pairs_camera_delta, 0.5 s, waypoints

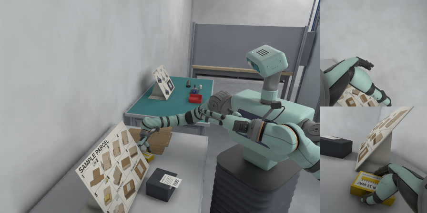R -86 286 1312, 29 95 -10, -69 14 -71, 56, tips 13 6 105, 17 75 107, 3 74 105. L 177 15 711, -36 -35 87, 93 -5 36, 81, tips 13 10 103, 18 -89 104, 3 -89 105. Base. Camera 787, 2 -92 -38

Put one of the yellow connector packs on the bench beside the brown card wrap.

R: position x=+0 y=+0 z=+0 grip=+24 thumb thumb_x=+0 thumb_y=-13 thumb_z=-1 index index_x=+1 index_y=+16 index_z=-3 middle middle_x=+0 middle_y=+9 middle_z=+0 | L: position x=+0 y=+0 z=+0 | base forward=+0 left=+0 turn_left=+0.0
